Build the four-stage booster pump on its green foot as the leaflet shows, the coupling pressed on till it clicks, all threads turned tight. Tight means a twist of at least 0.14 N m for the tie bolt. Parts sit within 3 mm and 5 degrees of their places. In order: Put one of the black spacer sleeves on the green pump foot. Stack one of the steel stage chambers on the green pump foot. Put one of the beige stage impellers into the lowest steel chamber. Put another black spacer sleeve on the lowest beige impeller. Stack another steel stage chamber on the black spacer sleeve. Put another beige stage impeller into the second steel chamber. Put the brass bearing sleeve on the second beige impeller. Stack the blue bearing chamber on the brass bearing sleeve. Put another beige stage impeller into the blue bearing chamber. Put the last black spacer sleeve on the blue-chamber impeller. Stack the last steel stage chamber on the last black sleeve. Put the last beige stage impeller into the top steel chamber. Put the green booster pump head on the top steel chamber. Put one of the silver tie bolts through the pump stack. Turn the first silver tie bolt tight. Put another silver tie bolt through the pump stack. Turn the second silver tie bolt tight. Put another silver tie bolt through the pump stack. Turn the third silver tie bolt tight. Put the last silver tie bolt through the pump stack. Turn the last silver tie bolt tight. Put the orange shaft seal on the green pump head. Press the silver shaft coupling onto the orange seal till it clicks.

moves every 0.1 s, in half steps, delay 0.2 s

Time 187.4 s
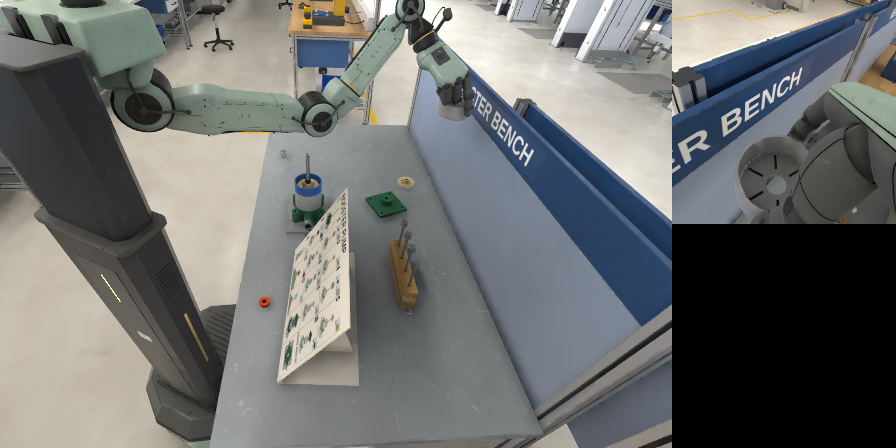C543 R589591475539590517542499409058t519504649i519608650m508554576r486552568e495601466

R458506574501464503500
R456512574499464502500
R457512572500464500500
R457512572500464500500
R459512573499464502500
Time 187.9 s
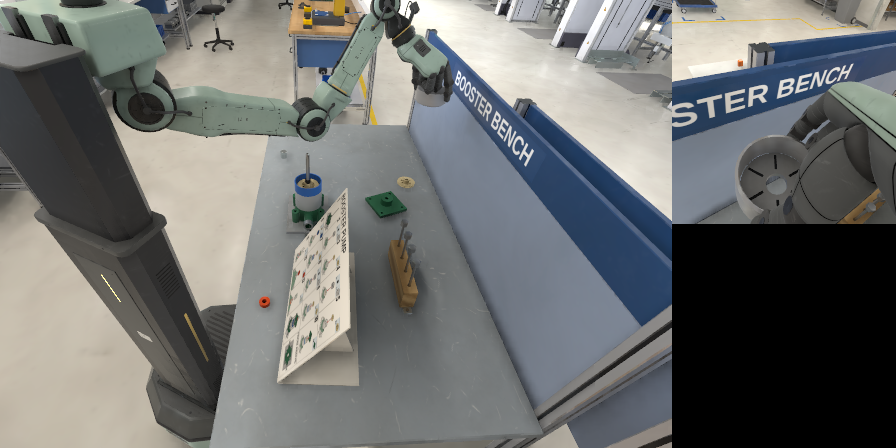C543 R577592496529591529571499429058t519504649i519607650m508554576r486552568e489608473

R458512574499464502500
R456512574499464502500
R456512574499462502500
R459510573499462502500
R459512573499464502500
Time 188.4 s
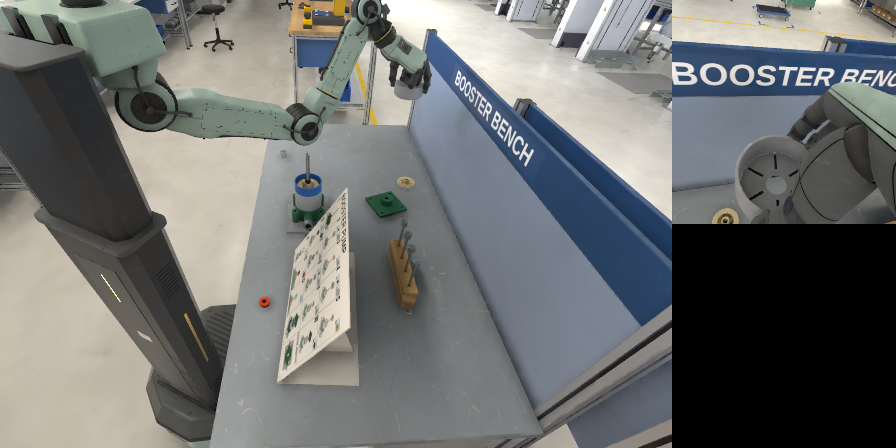C543 R565596517517592536590499457058t519504649i519607650m508554576r486552568e484615478

R456514574502464501500
R455514576502464501500
R451514576500464500500
R444516578500464500500
R440518577500468500500
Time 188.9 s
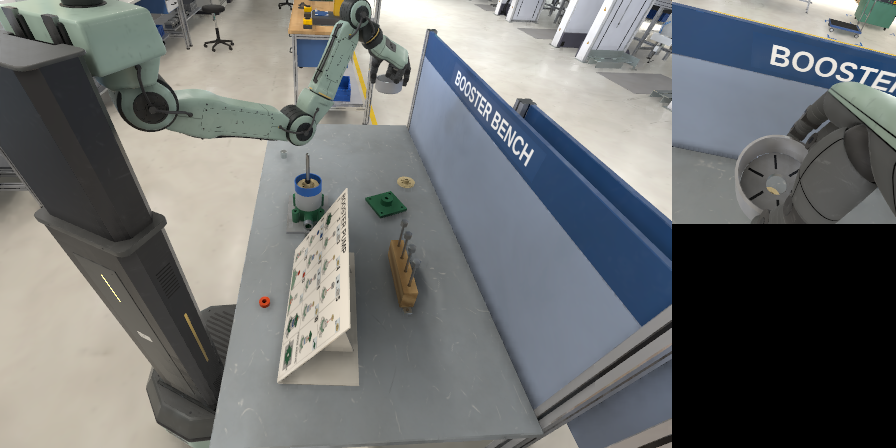C543 R552600537504592538600500491058t519504649i519608650m508554576r486552568e479618483

R434522577502470501500
R429524573502472501500
R426524568502476501500
R424526563502480501500
R421528558504484501500
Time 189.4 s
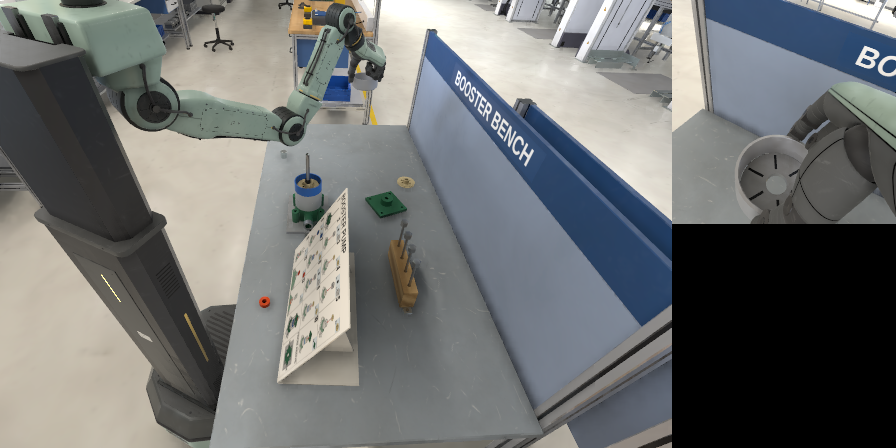C543 R533607558492592538598500520058t519504649i519607650m508554576r486552568e471623489

R418530555504488501500
R415528552504490501500
R421528545504492501500
R432524538501492503500
R456514525501494503500
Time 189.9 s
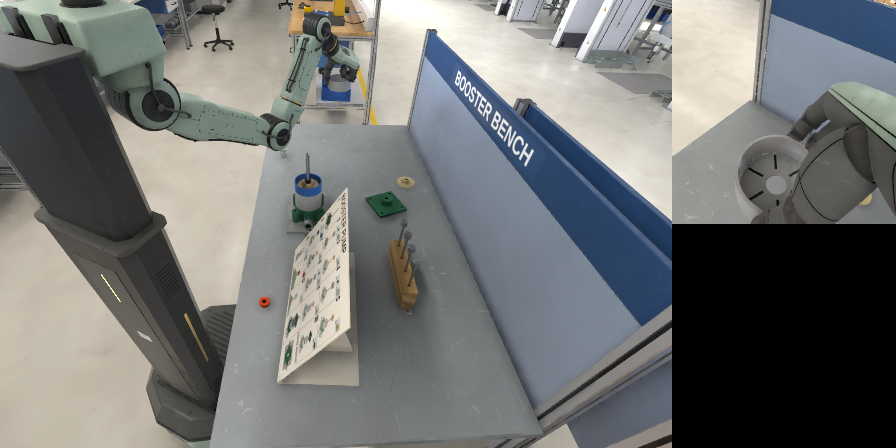C543 R510615573487591539595500533058t519504649i519607650m508554576r486552568e458631495

R482504509
hold
hold
hold
hold
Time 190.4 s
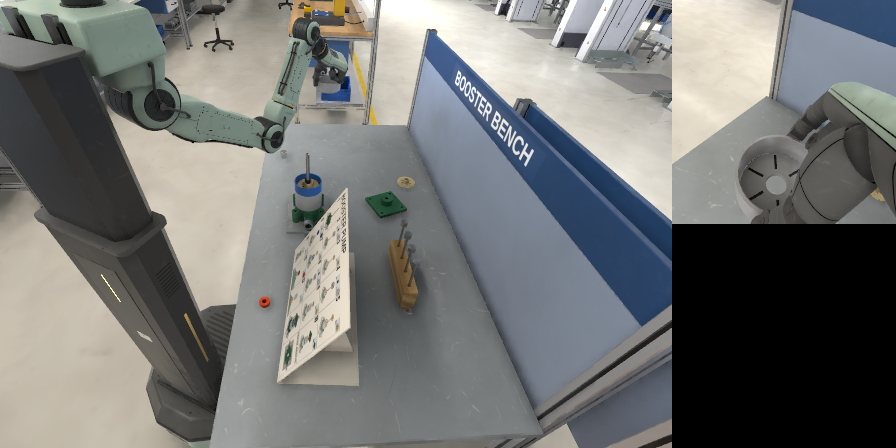C543 R502618578485591539593500536058t519504649i519607650m508554576r486552568e452635496

hold
R498496499
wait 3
B498500500
B492500498
B483500494
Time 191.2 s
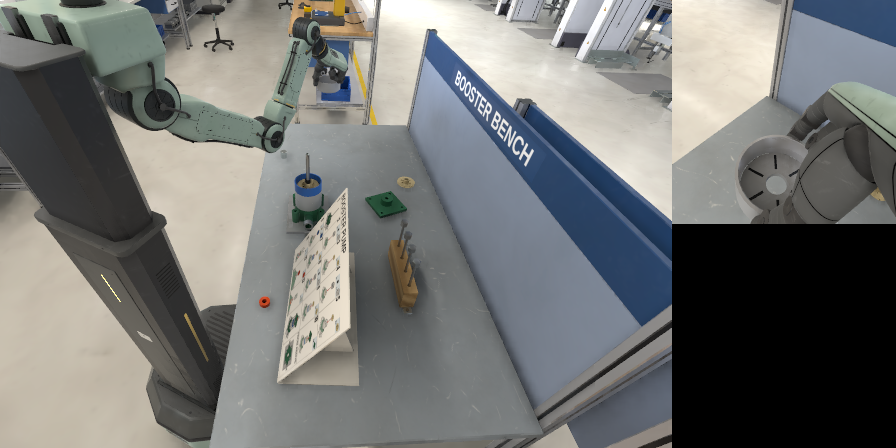C543 R502618578485591539593500536058t519504649i519607650m508554576r486552568e452635496

B474500491
B466500488
Rt503525499 B458501485
B452501483
B447501484
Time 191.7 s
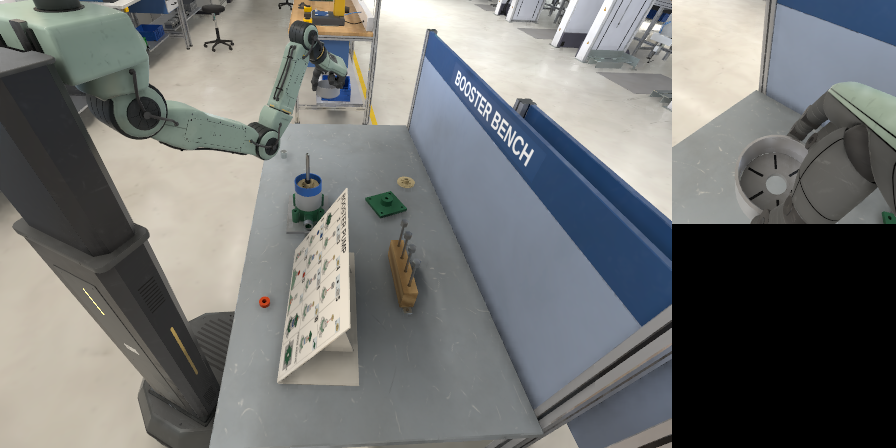C543 R501618563486591539594500533058t519504649i519607650m508554576r486552568e450634485

B443501483
B441501480
B440501480
R501498498 B440501480
B441501481
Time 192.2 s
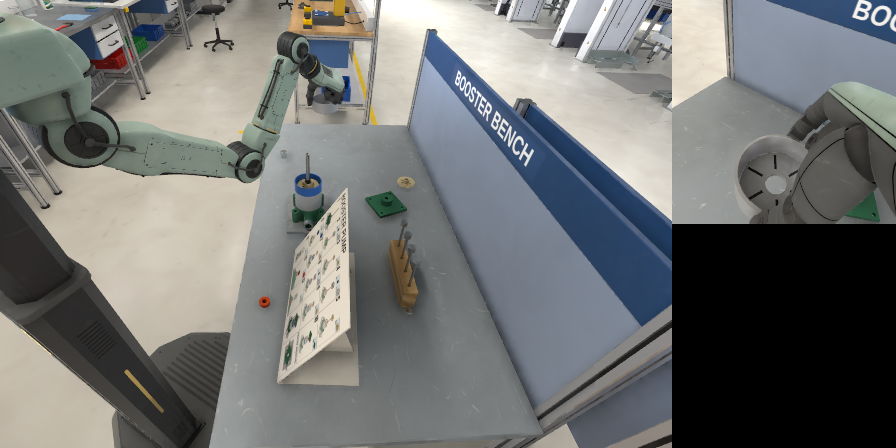C543 R499618527489591541597500526058t520504649i519607650m508554576r486552568e443635454

Rt500525499 B444501482
B448501483
B453501485
B459501487
B467501490
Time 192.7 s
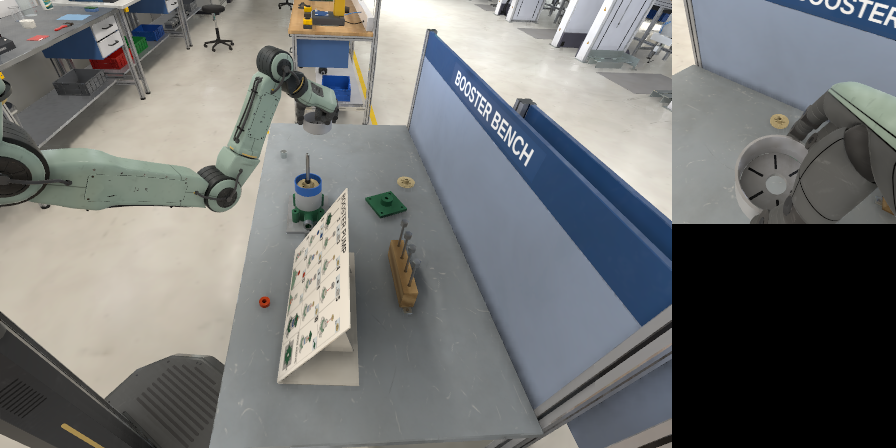C543 R494618491492591541598500519058t519504649i519607650m508554576r486552568e433635422

B475500493
B484500496
B493500497
hold
hold
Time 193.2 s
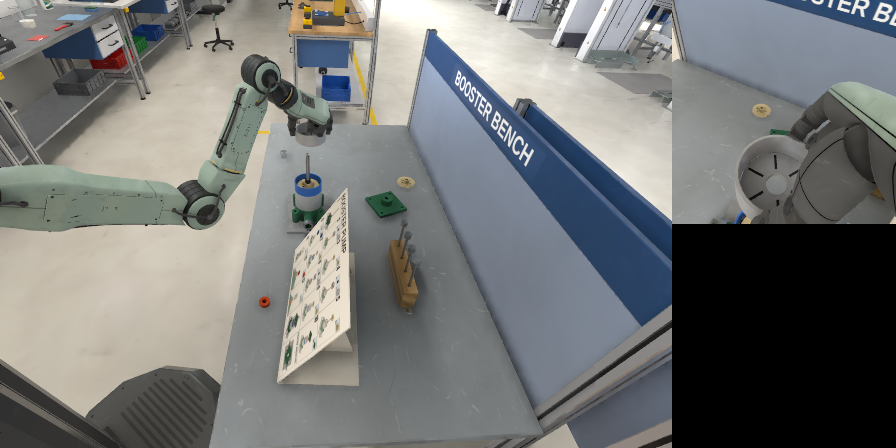C543 R491618475493591542599500516058t519504649i519607650m508554576r486552568e426635406

hold
hold
hold
hold
hold
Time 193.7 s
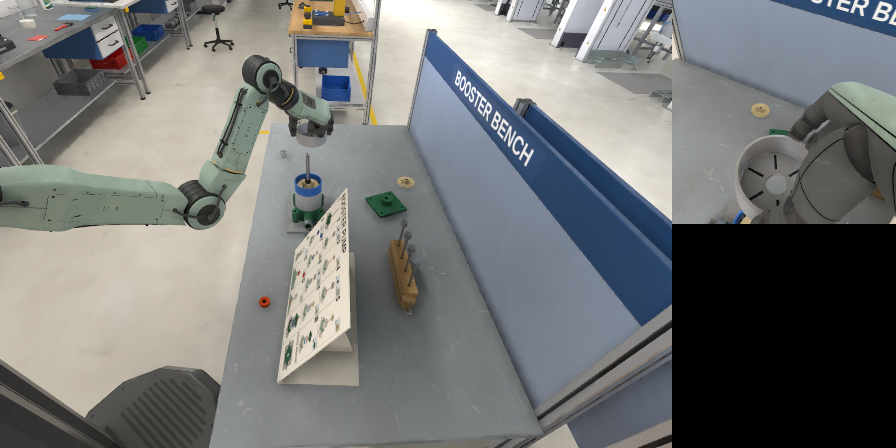C543 R491618475493591541599500516058t519504649i519607650m508554576r486552568e426635405

R494520500
R487540502
R484542503
R485530506
R491516503
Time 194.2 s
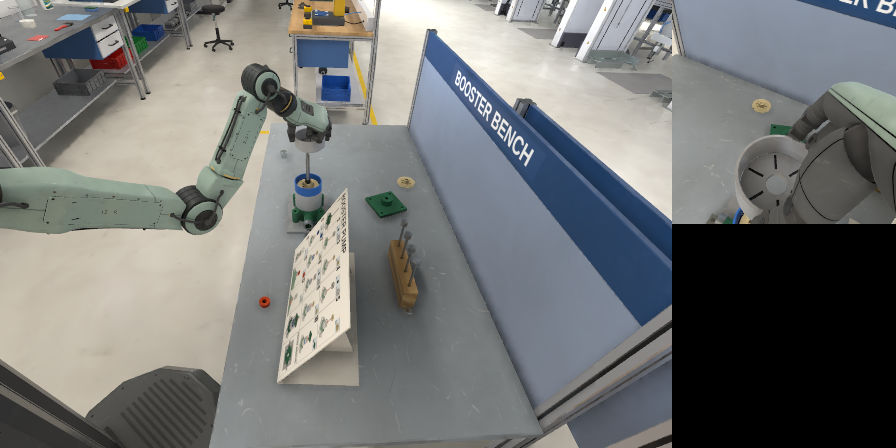C543 R490624475493591541599500516058t519504649i519607650m508554576r486552568e424638404

hold
hold
R498504499
R498512499
R500518500
R500522500
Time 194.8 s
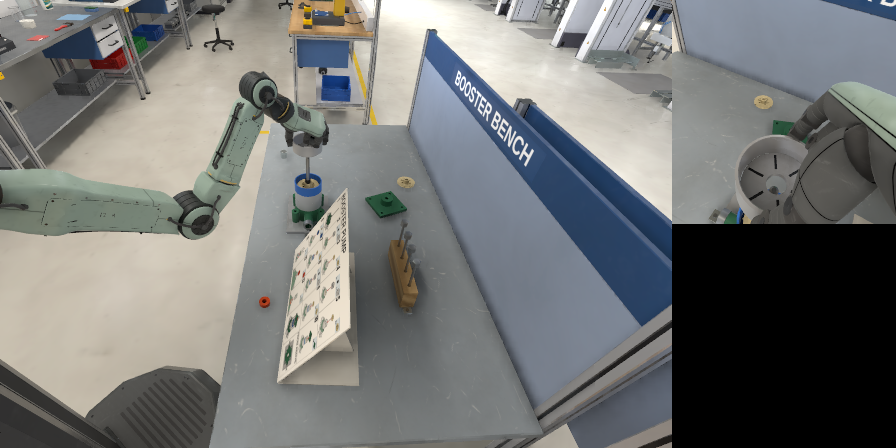C543 R488628476493591542599500516058t519504649i519607650m508554576r486552568e421641403

R500526500
R498534499
R498548499
R498562499
R500568500
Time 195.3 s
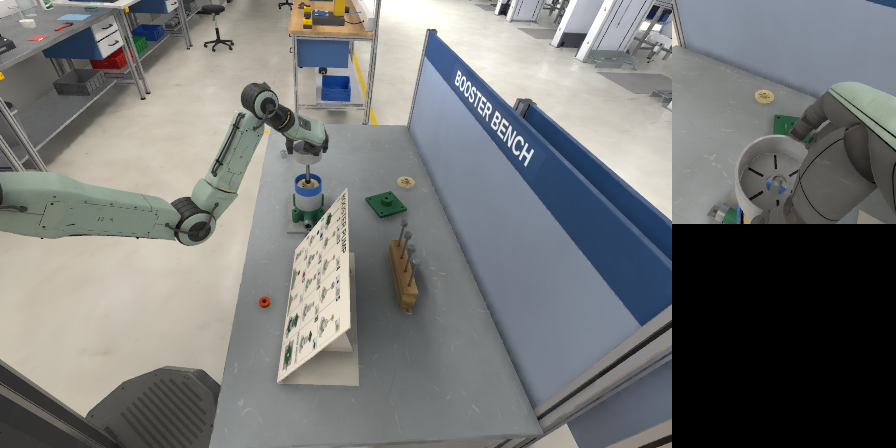C543 R488635476493591541599500516058t519504649i519607650m508554576r486552568e419646401

R501566498
R501556498
R498544499
R498530499
R500516500
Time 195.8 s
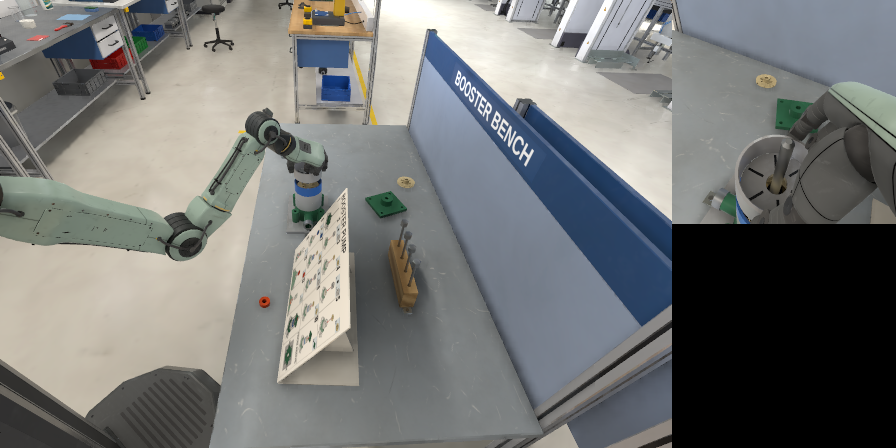C543 R488653476493591541599501516058t519504649i519607650m508554576r486552568e413654395

R501506498
hold
hold
hold
R500500500t501522500i501480500
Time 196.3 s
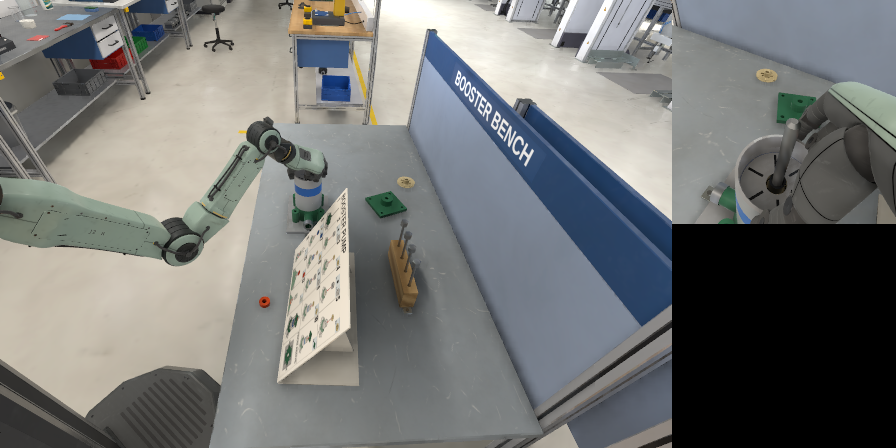C543 R488658476493591542599500516058t519504649i519607650m508554576r486552568e412656393

Rt501520500i501483501
Rt501508502i501495502m500499504r500499501
Rt501497501i500509500m500498509r500498505
Rt501487499i501514498m500500509r500497508
Rt500486498i500512498m500500507r500500508
Rt500486498i500509498m500500506r500499507
Rr500499505
Rt500496499
